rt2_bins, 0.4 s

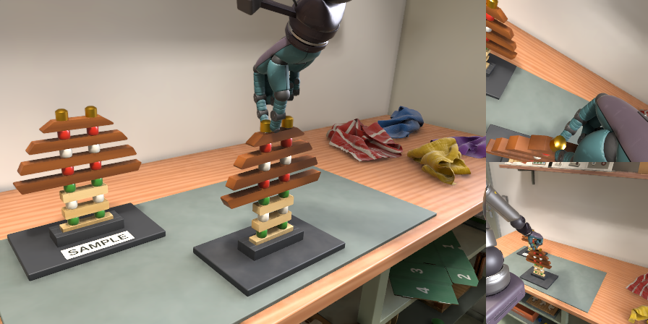R 468 107 245, 0 1 -100, 96 -26 -1, 2, tips 14 35 124, 17 60 125, 7 45 71, -10 41 63, -22 41 57. Base. Camera 29 537 394, 71 -62 -33, -64 -77 4

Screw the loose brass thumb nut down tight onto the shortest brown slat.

0 128 128 128 128 128 128 223 126 117 130 127 139 130 128 128 128 128 128 128 128 128 128 128 128 128
